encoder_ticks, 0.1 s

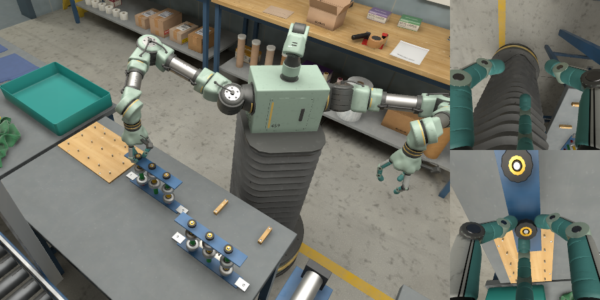R joints 61 129 -73 122 -104 89 -133, 132 -578 170, 0 0 -100, 19 -98 0, 27, tips 0 -20 147, 20 12 147, -20 10 148. L joints 111 67 -94 123 -117 122 9, 375 330 238, 0 0 -100, 100 -9 0, 60, tips 0 37 146, 33 -19 146, -33 -19 147. Torso joints 350. Base. Camera 1084 -381 1136, -70 10 -70, 10 99 5
2737,3512,1214,3432,862,3062,533,27,0,-20,147,20,12,147,-20,10,148,3314,2814,981,3446,718,3441,2147,60,0,37,146,33,-19,146,-33,-19,147,350,0,0,2048

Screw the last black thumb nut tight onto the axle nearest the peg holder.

2753,3508,1211,3430,850,3081,721,12,0,-19,146,17,10,146,-15,9,146,3314,2813,981,3446,718,3441,2148,60,0,38,146,33,-19,146,-33,-19,147,350,0,0,2048
